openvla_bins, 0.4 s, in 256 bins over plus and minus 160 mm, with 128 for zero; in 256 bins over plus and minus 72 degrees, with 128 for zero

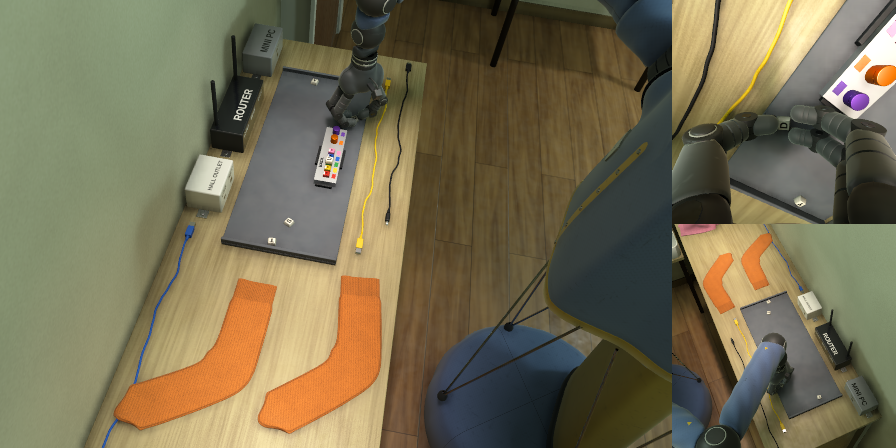R 50 -267 1588, -8 61 79, -92 27 -30, 12, tips 0 -18 159, 15 17 161, -15 17 160. Camera 1098, 8 -61 -79

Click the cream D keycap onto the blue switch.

128 128 130 128 128 128 9 128 127 128 128 122 128 128 129 128
